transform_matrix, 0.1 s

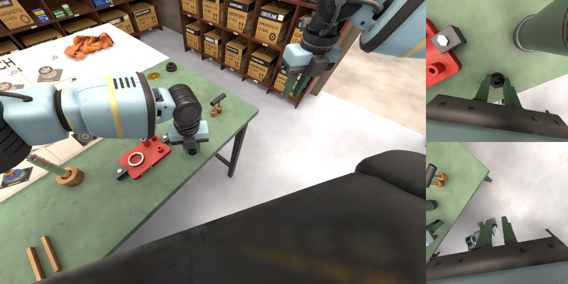R 481 -340 188, 0 0 -100, -13 -99 0, 21. L 488 -35 15, 1 1 -100, -17 -99 -1, 26. Base. Camera 203 -21 478, 53 -16 -83, -30 -95 0
right matrix: 0.992 -0.128 -0.002 0.481 -0.128 -0.992 0.002 -0.340 -0.002 -0.002 -1.000 0.188; gripper: 0.021
left matrix: 0.985 -0.172 0.012 0.488 -0.172 -0.985 0.007 -0.035 0.010 -0.009 -1.000 0.015; gripper: 0.026
base: 0.000 0.000 0.000

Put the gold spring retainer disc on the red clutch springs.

left matrix: 0.985 -0.171 0.011 0.488 -0.171 -0.985 0.006 -0.035 0.009 -0.008 -1.000 0.030; gripper: 0.015
